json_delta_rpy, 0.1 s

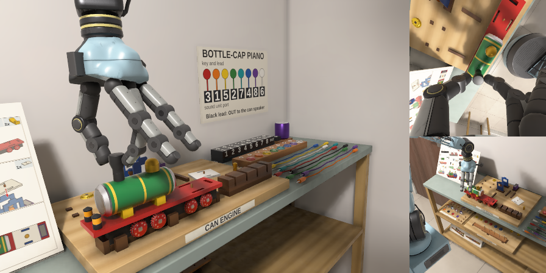R 669 267 180, 0 1 -100, -86 -51 0, 27, tips 0 -26 176, 30 125 157, 0 24 178, -30 121 161. Camera 229 402 280, 80 -57 -19, -59 -81 -6

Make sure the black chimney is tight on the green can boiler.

{"arm": {"grip": 0.05, "thumb": {"thumb_x": 0.0, "thumb_y": 10.8, "thumb_z": -3.0}, "index": {"index_x": 0.0, "index_y": -4.2, "index_z": 2.6}, "middle": {"middle_x": 0.0, "middle_y": -15.9, "middle_z": -4.9}, "ring": {"ring_x": 0.0, "ring_y": -3.0, "ring_z": 2.8}}}
